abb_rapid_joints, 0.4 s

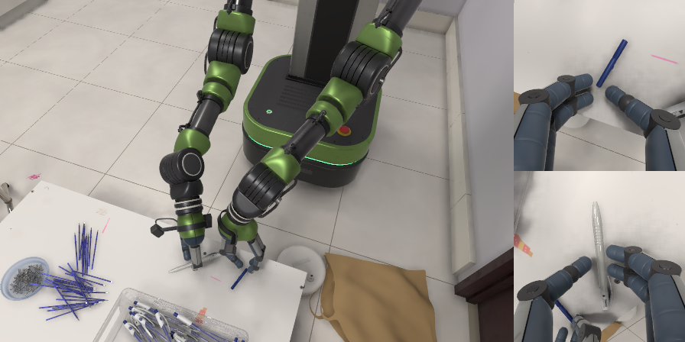R joints -3 30 53 41 -39 118, 754 -139 292, 29 6 -96, -74 -63 -26, 15, tips 0 -17 145, 12 16 146, -12 15 146. L joints -23 42 37 18 -51 104, 720 -18 290, 31 28 -91, 15 -96 -24, 13, tips 0 15 144, 12 -16 147, -12 -13 147. Torso joints 130. Camera 1013 84 1054, -59 -17 -79, -32 95 3
T_ROB_R: MoveAbsJ [-2.6,30.3,52.9,40.9,-39.1,118.2], vmax, fine, tool0;
T_ROB_R: g_MoveTo 15.5;
T_ROB_R: Set_thumb [0.0,-17.0,145.0];
T_ROB_R: Set_index [11.5,15.8,146.0];
T_ROB_R: Set_middle [-11.5,15.4,146.1];
T_ROB_L: MoveAbsJ [-22.6,41.9,36.6,18.2,-51.5,103.7], vmax, fine, tool0;
T_ROB_L: g_MoveTo 12.6;
T_ROB_L: Set_thumb [0.0,15.2,144.4];
T_ROB_L: Set_index [11.5,-15.6,146.7];
T_ROB_L: Set_middle [-11.5,-13.4,146.5];
Set_torso [129.8];

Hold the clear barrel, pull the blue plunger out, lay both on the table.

T_ROB_R: MoveAbsJ [-1.7,23.1,71.0,37.8,-44.1,122.4], vmax, fine, tool0;
T_ROB_R: g_MoveTo 26.5;
T_ROB_R: Set_thumb [0.0,-23.8,145.1];
T_ROB_R: Set_index [11.5,22.5,146.0];
T_ROB_R: Set_middle [-11.5,22.6,146.1];
T_ROB_L: MoveAbsJ [-23.4,29.8,64.7,13.5,-61.5,108.3], vmax, fine, tool0;
T_ROB_L: g_MoveTo 27.6;
T_ROB_L: Set_thumb [0.0,24.5,145.7];
T_ROB_L: Set_index [11.5,-21.2,146.6];
T_ROB_L: Set_middle [-11.5,-21.4,146.4];
